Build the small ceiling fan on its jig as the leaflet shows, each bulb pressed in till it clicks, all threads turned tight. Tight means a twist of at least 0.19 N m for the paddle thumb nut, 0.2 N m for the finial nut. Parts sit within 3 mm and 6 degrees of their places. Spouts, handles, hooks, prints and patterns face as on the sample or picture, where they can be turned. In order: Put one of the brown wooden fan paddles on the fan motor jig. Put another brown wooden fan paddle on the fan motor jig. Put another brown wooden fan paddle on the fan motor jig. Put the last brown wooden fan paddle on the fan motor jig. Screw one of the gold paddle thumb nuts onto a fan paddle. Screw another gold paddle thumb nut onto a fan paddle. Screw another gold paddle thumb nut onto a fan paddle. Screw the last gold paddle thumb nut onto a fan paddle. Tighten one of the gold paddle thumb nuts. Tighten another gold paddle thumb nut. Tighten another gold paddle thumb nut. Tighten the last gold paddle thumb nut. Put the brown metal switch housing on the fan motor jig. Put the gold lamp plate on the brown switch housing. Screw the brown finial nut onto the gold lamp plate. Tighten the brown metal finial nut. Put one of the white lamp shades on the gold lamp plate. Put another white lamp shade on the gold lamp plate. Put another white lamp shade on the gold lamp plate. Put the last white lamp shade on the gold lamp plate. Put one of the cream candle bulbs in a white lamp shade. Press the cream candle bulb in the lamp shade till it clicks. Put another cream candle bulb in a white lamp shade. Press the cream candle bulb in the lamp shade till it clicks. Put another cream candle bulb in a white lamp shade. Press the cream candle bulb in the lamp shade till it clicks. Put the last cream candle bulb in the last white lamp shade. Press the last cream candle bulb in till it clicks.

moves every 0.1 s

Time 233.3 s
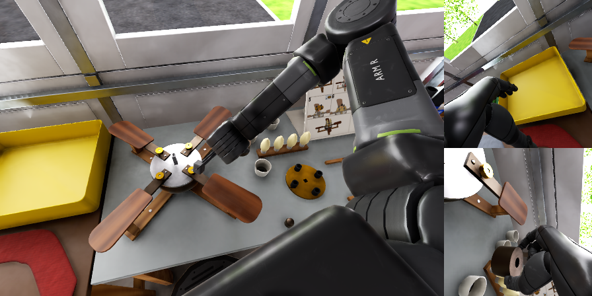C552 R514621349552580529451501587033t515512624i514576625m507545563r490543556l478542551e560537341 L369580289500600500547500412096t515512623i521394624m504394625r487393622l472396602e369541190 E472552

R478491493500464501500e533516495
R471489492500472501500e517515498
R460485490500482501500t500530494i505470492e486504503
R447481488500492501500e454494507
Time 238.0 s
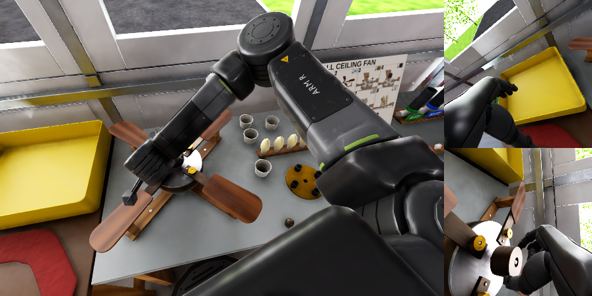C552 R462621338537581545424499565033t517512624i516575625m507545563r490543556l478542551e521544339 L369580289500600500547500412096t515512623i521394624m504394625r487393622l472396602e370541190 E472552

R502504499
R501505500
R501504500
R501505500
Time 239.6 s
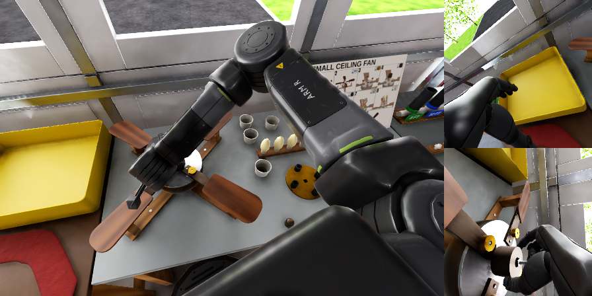C552 R462626338537581545424499565037t516510624i516578625m507545563r490543556l478542551e521547339 L369580289500600500547500412096t515512623i521394624m504394625r487393622l472396602e370541190 E472552

Rt500498500i500502500
Rt500495500i500509500m500499504r500498504l501498502
Rt500497500i500508500m500499506r500499503l500499503
Rt500499500m500500506r500498507l501498505
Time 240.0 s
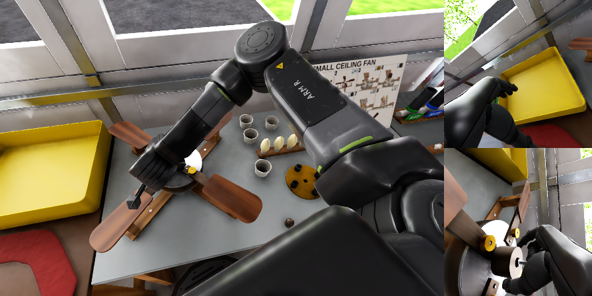C552 R462626338537581545424499565044t516506624i516586626m507544567r490542559l478541553e521547339 L369580289500600500547500412096t515512623i521394624m504394625r487393622l472396602e370541190 E472552

Rm500500506r500500504l500499503
Rt499501500m500500505r500500504
Rm500499504r500500502l500500502
R501498499i499500500r500500502
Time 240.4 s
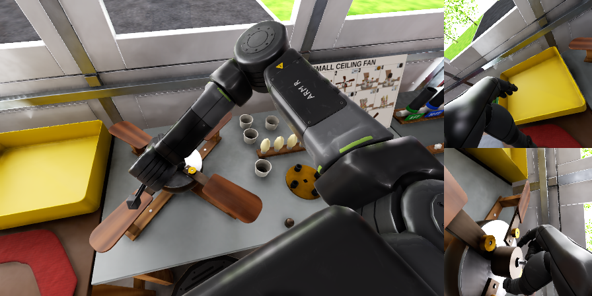C552 R462626338537581545424499565043t515507624i516586625m507543573r490541564l478540557e521547339 L369580289500600500547500412096t515512623i521394624m504394625r487393622l472396602e370541190 E472552

hold
R502491500r500499501l500500502
R505478500r500499501
R517472502499505502500r500499501
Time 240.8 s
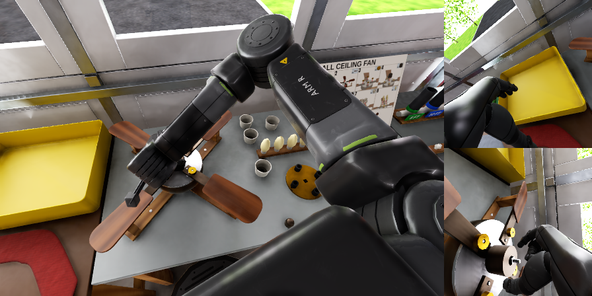C552 R463621338537581545424499565043t515507624i515586625m507543574r490541565l478540559e522545339 L369580289500600500547500412096t515512623i521394624m504394625r487393622l472396602e370541190 E472552

R534478503497513505500l501499501
R546490505494522509500r500500501
R546497506494530513500
R543503506495535515500
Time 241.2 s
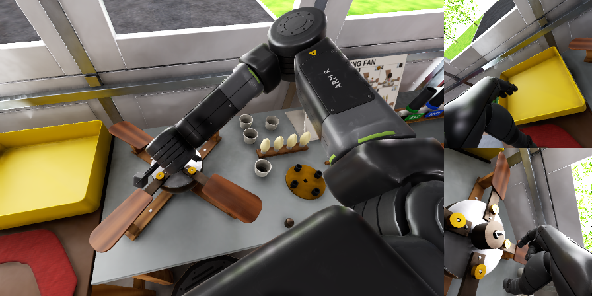C552 R479618339537589527449495586043t515507624i515586625m507543574r490540566l479539560e535543342 L369580289500600500547500412096t515512623i521394624m504394625r487393622l472396602e369541190 E472552

R540505505497536516500
R540506505499536517500e530513502
R540507504501536517500e527504501
R541507504503536516500e524498500
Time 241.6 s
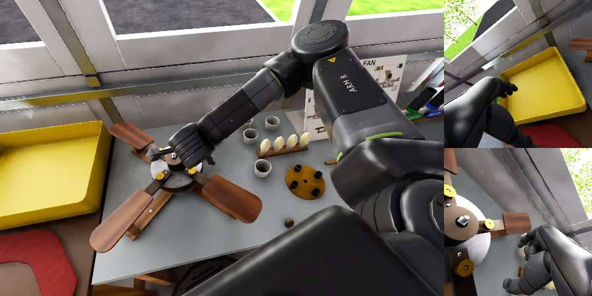C552 R493621340524597510497490599043t515507624i515586625m507543574r490540566l479539560e547548343 L369580289500600500547500412096t515512623i521394624m504394625r487393622l472396602e369541190 E472552

R540507503505535516500e522500499
R540507503507536515500e520500499
R540508502508536513500e519504499
R539508503508537509500e514505499
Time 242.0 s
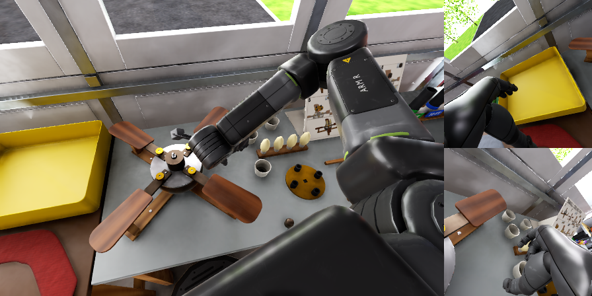C552 R508624341510599511546485588043t515507624i515586625m507543574r490540566l479539560e555547343 L369580289500600500547500412096t515512623i521394624m504394625r487393622l472396602e369540190 E472552

R539508503505537504500e510501499
R538507504502537501500e506492499
R537508504500537500500e510497498
R537508503500538500500e517505497
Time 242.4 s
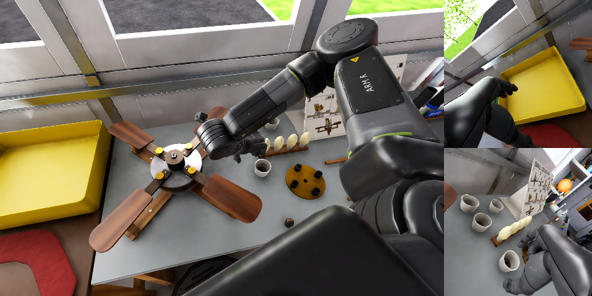C552 R523627343513599509583484554043t515507624i515586625m507543574r490540566l479539560e560547342 L369580289500600500547500412096t515512623i521394624m504394625r487393622l472396602e369541190 E472552

R538507503500538500500e523510495
R539508504500537500500e528508494
R539508504499537500500
R538509504499537500500
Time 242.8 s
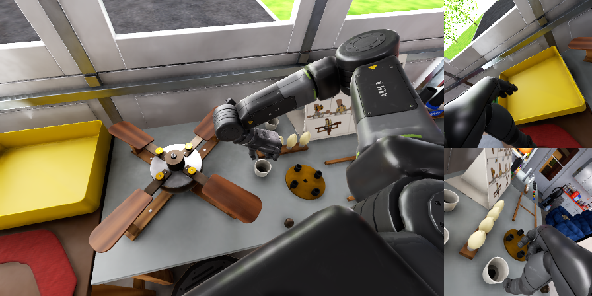C552 R538631344516599501599484507043t515507624i515586625m507543574r490540566l479539560e570550340 L369580289500600500547500412096t515512623i521394624m504394625r487393622l472396602e369541190 E472552

R537507503500537500500
R538508503500537500500
R539509503500537500500
R539509504500537500500
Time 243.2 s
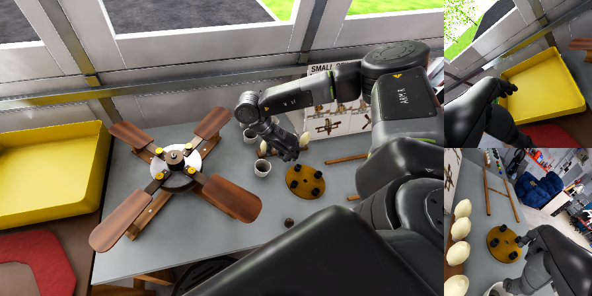C552 R552634345514599493589484458043t515507624i515586625m507543574r490540566l479539560e582553335 L369580289500600500547500412096t515512623i521394624m504394625r487393622l472396602e369541190 E472552

R539510504500537500500
R540511503500533500500
R540513503500525500500
R533517502500515500500
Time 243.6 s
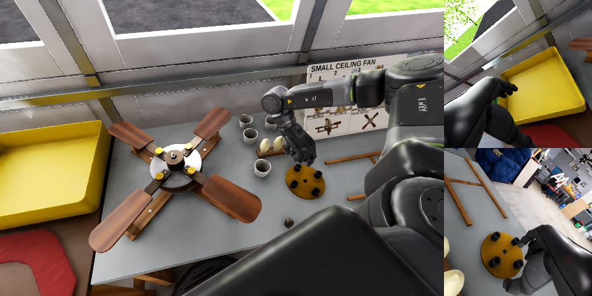C552 R567639346510599488565484426043t515507624i515586625m507543574r490540566l479539560e592555329 L369579289500600500547500412096t515512623i521394624m504394625r487393622l472396602e369541190 E472552

R521519501500507500500e504503497
R509516501
hold
hold
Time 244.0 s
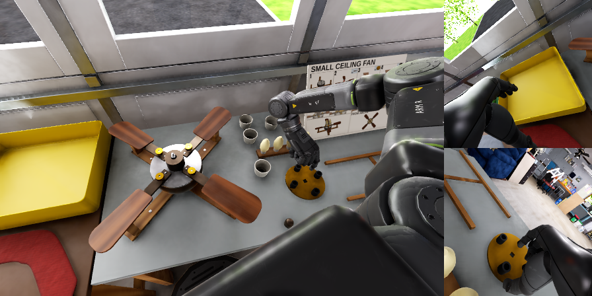C552 R571645347510599487562484423043t515507624i515586625m507543574r490540566l479539560e593557328 L369580289500600500547500412096t515512623i521394624m504394625r487393622l472396602e369541190 E472552

hold
R500499499
hold
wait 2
R499500499
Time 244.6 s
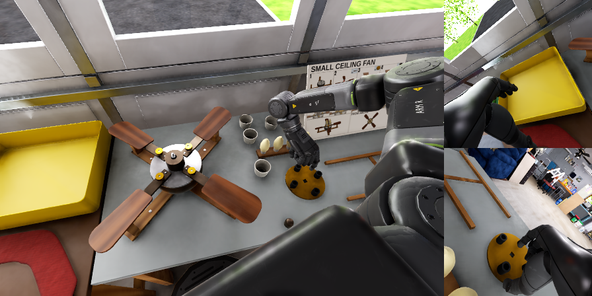C552 R571645346510599488563484424043t515507624i515586625m507543574r490540566l479539560e593557328 L369580289500600500547500412096t515512623i521394624m504394625r487393622l472396602e369541190 E472552

hold
hold
hold
R500507500t500502500i500498500
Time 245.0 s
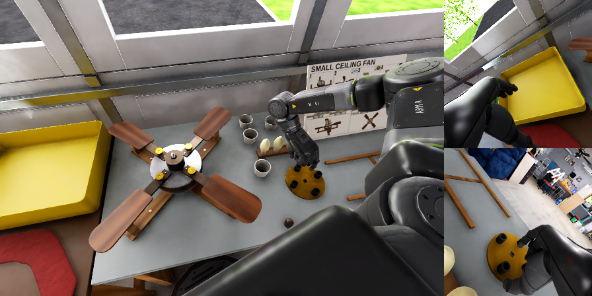C552 R571645346510599488563484424043t515507624i515586625m507543574r490540566l479539560e593557329 L369580289500600500547500412096t515512623i521394624m504394625r487393622l472396602e369541190 E472552

R500515500t500508500i500492500
R501520500t500511500i500488500
R501519500t500511500i500490500
R500515500t501503500i501496500
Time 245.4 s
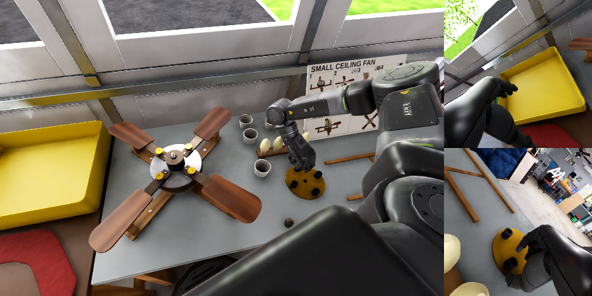C552 R571653346510599487562484424026t515518625i515575625m507543574r490540566l479539560e590560330 L369580289500600500547500412096t515512623i521394624m504394625r487393622l472396602e369541190 E472552

R500511500t501512498i502488498m500500498r500500498l500501498
R500505500t500501500i500499500m500500501r500499500l500501500
Rt500505499i500493499m499500500r500500499l500500499
Rt499497501i499505501m500500501r500500501l500499501
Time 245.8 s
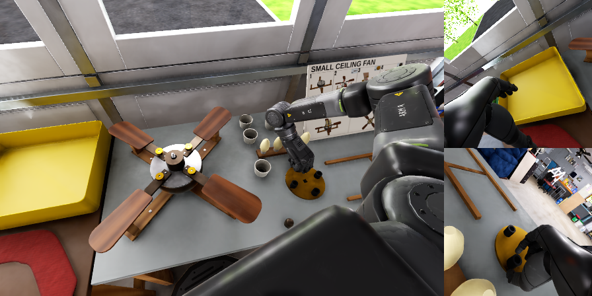C552 R571655347510599488563484424018t515523624i515569625m506543574r490540565l479539559e589561331 L369580289500600500547500412096t515512623i521394624m504394625r487393622l472396602e369541190 E472552

hold
hold
Rt500505500i500494500
Rt500512500i500487500
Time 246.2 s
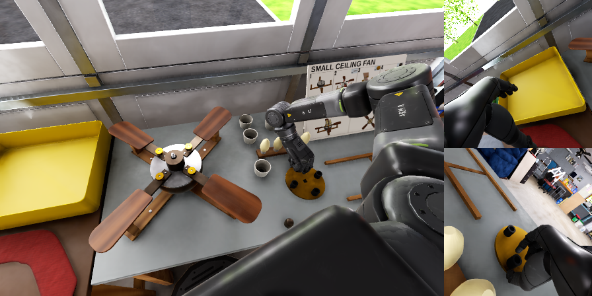C552 R571655346510599488563484424019t515523625i515570626m507543574r490540566l478539560e589561331 L369580289500600500547500412096t515512623i521394624m504394625r487393622l472396602e369541190 E472552

Rt500510500i500490500
Rt501512497i501490497m500500499r500500499l500501499
Rt503523492i504480492m500500497r500500497l501501498
Rt504535484i506468484l501500497
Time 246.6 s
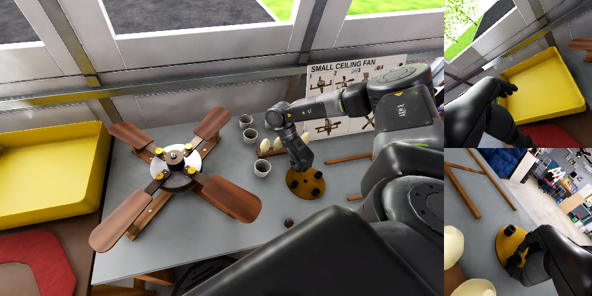C552 R571655346510599488563484424006t515532624i516562625m507543572r490540564l479540558e589561330 L369580289500600500547500412096t515512623i521394624m504394625r487393622l472396602e369541190 E472552

R500492499t504536483i506466482m500500497r500500497l501500497
R500479499i506466482m500500497r500500497
R499464500m500500497r500500497l501500498
R497451500m500500497r500500497l500500498
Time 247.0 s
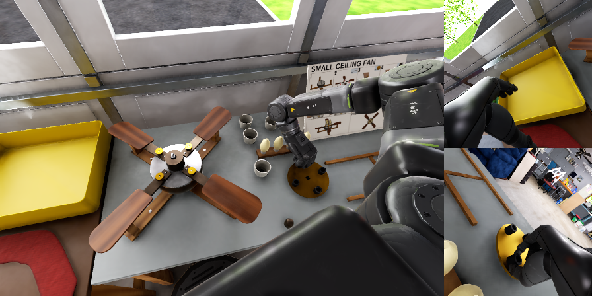C552 R571646346509599488563485424005t515533624i516562625m507543568r490540561l479539555e592559329 L369580289500600500547500412096t515512623i521394624m504394625r487393622l472396602e369541190 E472552

R489445499500504499500i507465481m500500497r500500497l500500498
R480447498500509499500
R471456498500514500500m500500497r500501498l500501498
R468467498499518500500e491490507
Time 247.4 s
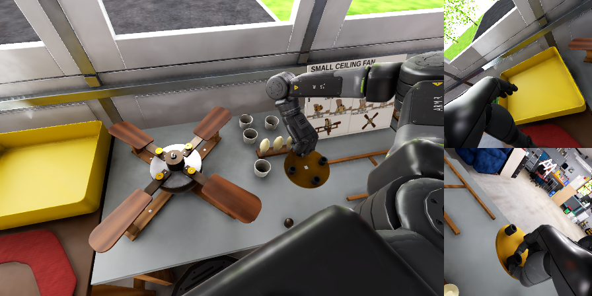C552 R562627346508599488552486416005t515533624i515562625m507543565r491540558l479540553e595553327 L369580289500600500547500412096t515512623i521394624m504394625r487393622l472396602e369541190 E472552

R467475498498520500500
R466480498498521501500m500501498r499501499l500501499
R465483497498521502500
R464486497498522502500
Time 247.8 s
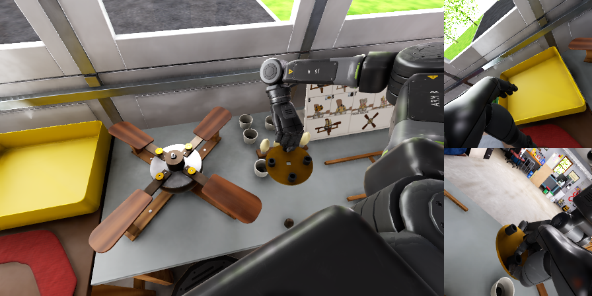C552 R549620345503599484527484405005t515533624i515562625m507544563r490541557l478541552e592550329 L369580289500600500547500412096t515512623i521394624m504394625r487393622l472396602e369541190 E472552

R464487497498521503500r500501499l500501499
R463488497498522503500
R463488497498521503500
R464488497499521503500
